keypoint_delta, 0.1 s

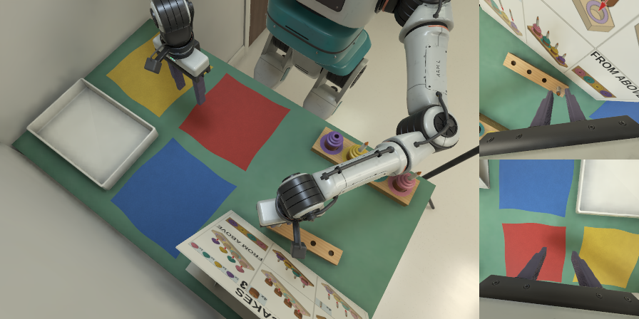R -129 674 461, -1 100 0, -77 -1 64, 64. L 105 738 127, 1 100 1, -99 1 -17, 30. Base. Camera 1590, 0 93 37, 100 0 0

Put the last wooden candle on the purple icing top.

R500501500 L502519500498499499498500499 B500500500
